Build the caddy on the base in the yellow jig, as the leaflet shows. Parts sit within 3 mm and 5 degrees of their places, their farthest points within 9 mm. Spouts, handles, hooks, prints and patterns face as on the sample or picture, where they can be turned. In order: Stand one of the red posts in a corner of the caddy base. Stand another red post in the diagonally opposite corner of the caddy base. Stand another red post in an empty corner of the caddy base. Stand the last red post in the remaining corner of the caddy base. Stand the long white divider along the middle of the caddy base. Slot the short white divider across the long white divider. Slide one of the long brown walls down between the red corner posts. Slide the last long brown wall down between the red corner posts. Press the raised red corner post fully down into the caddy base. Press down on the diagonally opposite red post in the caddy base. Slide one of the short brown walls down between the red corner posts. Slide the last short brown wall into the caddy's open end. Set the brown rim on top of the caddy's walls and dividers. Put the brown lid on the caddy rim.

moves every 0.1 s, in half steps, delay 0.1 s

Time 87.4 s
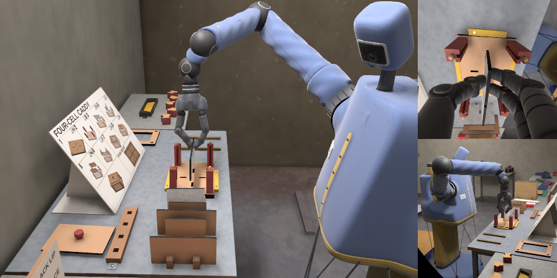C524 R488633535505596474600495501000t500489676i515511678m485511678e555535642

R501502498
hold
hold
R503508499499500497500
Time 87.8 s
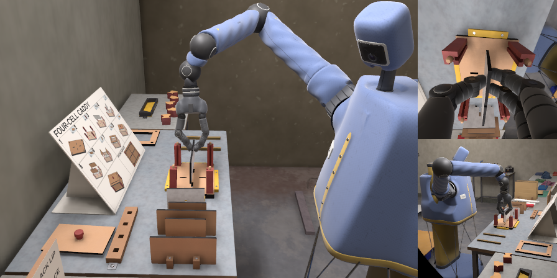C524 R488635535505596474600495501000t500489676i515511678m485511678e554536642

R503516499497498496500
R501520498
R501516498
R501512498
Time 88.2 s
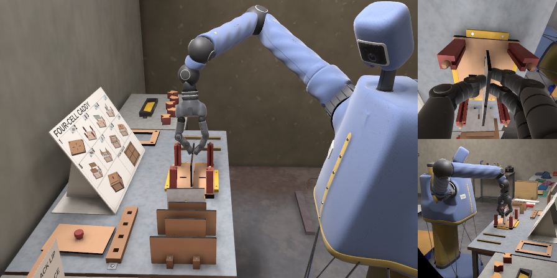C524 R488639535507596473600493502000t500489676i515511678m485511678e553538643

R503512499
R504512497
R502512496
R501506498
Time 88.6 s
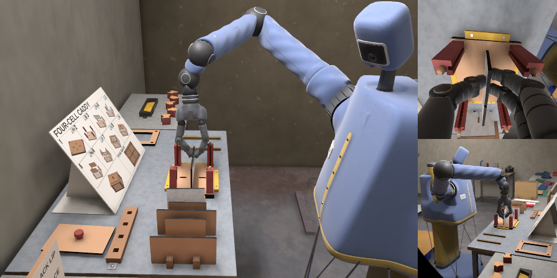C524 R489642535507596473600494502000t500489676i515511678m485511678e552540643

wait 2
Rt500518491i500484493m500483492
Rt500506498i500494498m500494498
R502498496t500499500i500501500m500501500
Rt500498500i500502500m500502500
Rt500497500i500503500m500503500
R503500499t500496500i500504500m500504500
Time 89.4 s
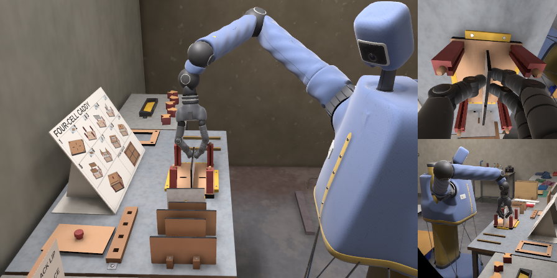C524 R488642535506596473600494501003t500487677i515513678m485512678e552540643

R503498499t500492500i500508500m500508500e503496499
Ri500506500m500506500
Rt500496500
Ri500503500
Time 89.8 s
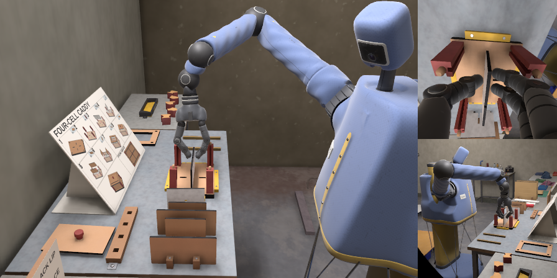C524 R488642535507596473600494502015t500480677i515518678m485519678e552539643

R501492498
R501478498
R502458496
R503430490502504501500
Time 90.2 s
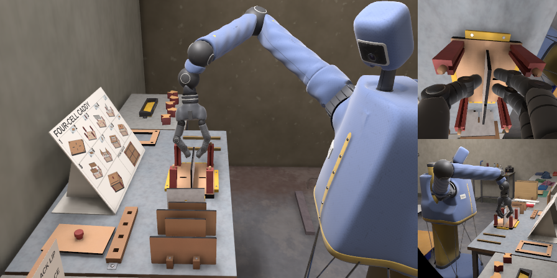C524 R488641535507596473600494501019t500479677i515520678m485520678e553539643

R505414478503514499500m500499499e514460485
R507426454506532501500t500506498i500496499m500495498e502458474
R507450432509546500500t500503500i500496500m500497500e483464462
R507480423510552498500t500506498i500496499m500496499e464472451
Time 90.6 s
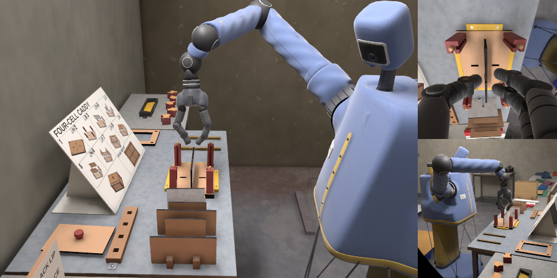C524 R489626530503597474599494489017t500480676i515520678m485519678e555531639

R508498421510554498500t500499501i500501501m500501501e455476443
R510508422510556498500t500502500i500499500m500498500e448476438
R510510422508556497500t500498501i500501501m500501501e446476430
R508510421508556497500i500499500e443478422
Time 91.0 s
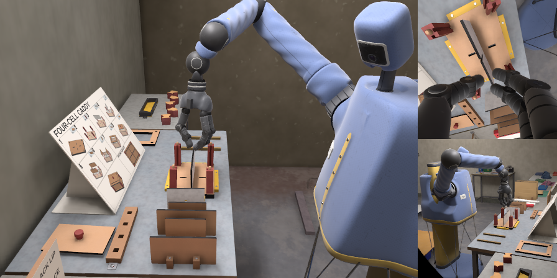C524 R490625514495598483587496451012t500483676i515518678m485516678e546524626

R508512421507556495500e442482415
R508512421508556493500i500499500e442486410
R507512423508554493500e446488412
R507512423506554492500e448494411
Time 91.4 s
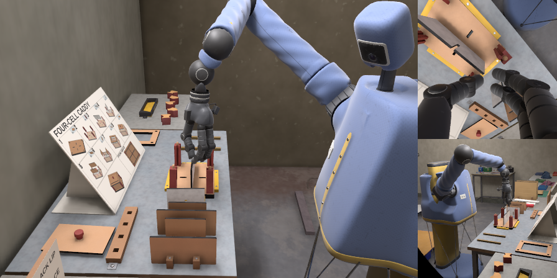C524 R492627498493599492559498420012t500482676i515517678m485517678e533518607

R507510423504556493500e451500415
R507510423504554493500e452506418
R507510432504550493500e458510427
R506510449504538493500e468512448
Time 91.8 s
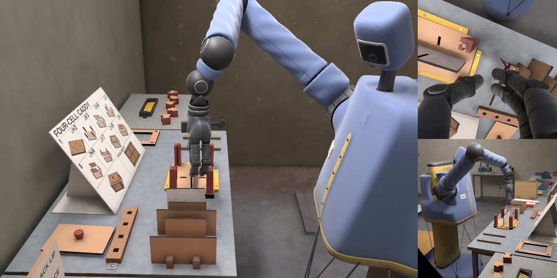C524 R493630482496600498523499403012t500482676i515517678m485517678e523517587

R503504468500524496500
R504500484
R503498495500502500500
hold
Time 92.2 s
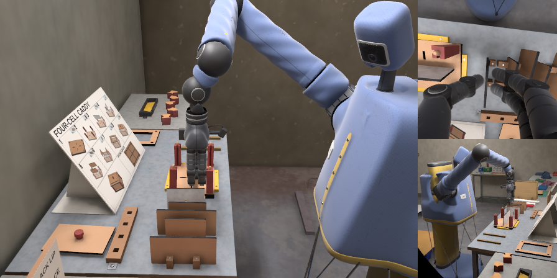C524 R494632475500600500503500400012t500482676i515517678m485517678e518519579

hold
R501510498
R502524501
R502532501
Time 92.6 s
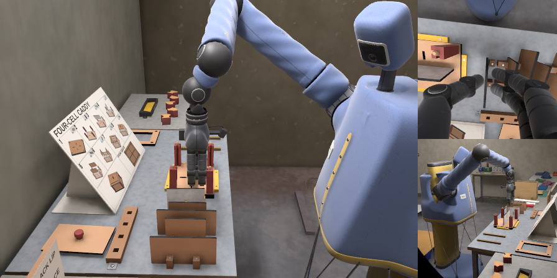C524 R494633474500600500503500400012t500482676i515517678m485517678e518519579

R503532499
R503528499
R503524499t500503500i500496500m500495500
R504516497t500504500i500495500e495510502
